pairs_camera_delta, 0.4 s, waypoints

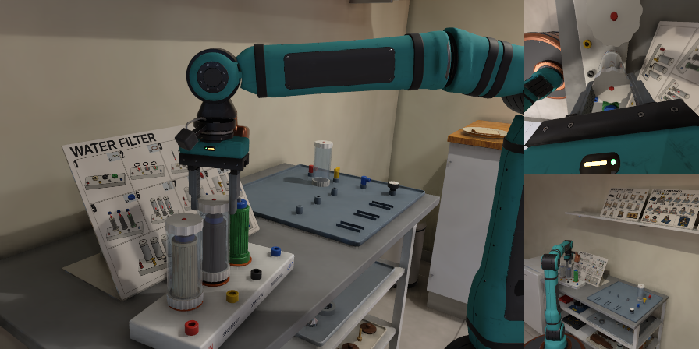R -84 53 795, -4 96 29, -98 -9 19, 57. Camera 461, 4 -96 -28

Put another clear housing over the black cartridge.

position x=+0 y=+1 z=+1 rotation rx=-1.9 ry=+49.5 rz=+14.5 grip=-6
